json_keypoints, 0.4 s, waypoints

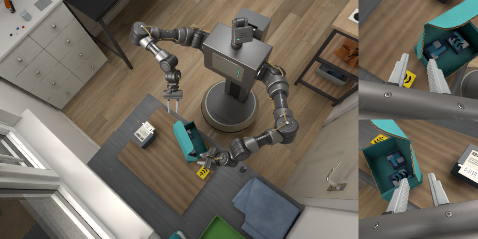R 535 -125 210, 71 40 -58, 58 -80 17, 35. L 683 178 223, 29 -60 -75, -95 -28 -14, 34. Base. Camera 792 333 1478, -17 -29 -94, -58 80 -14
{"right": {"points": [449.9, -173.0, 280.4, 519.1, -103.6, 205.9, 550.8, -147.0, 215.0]}, "left": {"points": [648.5, 249.7, 312.8, 657.1, 170.1, 219.4, 708.5, 185.0, 227.1]}, "base": [0.0, 0.0, 0.000]}

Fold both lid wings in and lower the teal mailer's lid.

{"right": {"points": [449.5, -169.4, 280.7, 518.5, -100.5, 205.6, 550.3, -143.8, 214.9]}, "left": {"points": [651.9, 249.8, 314.3, 658.2, 170.9, 220.2, 709.8, 185.1, 227.2]}, "base": [0.1, 0.0, 0.000]}
